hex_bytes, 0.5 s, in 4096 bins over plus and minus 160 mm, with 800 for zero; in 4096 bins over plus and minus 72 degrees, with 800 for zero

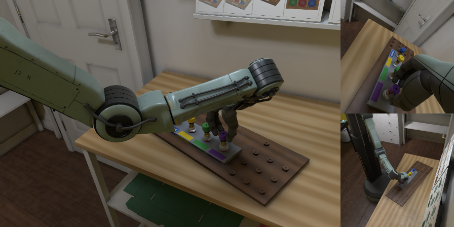R 92 582 713, 1 100 1, -55 0 84, 28, tips 20 33 148, 31 80 150, 8 80 150, -14 49 80. Base. Camera 1473, -7 57 82, 99 12 0

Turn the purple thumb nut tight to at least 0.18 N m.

80A800800802803801D037FE7F38018007BA80180D7F7802800800800800800800
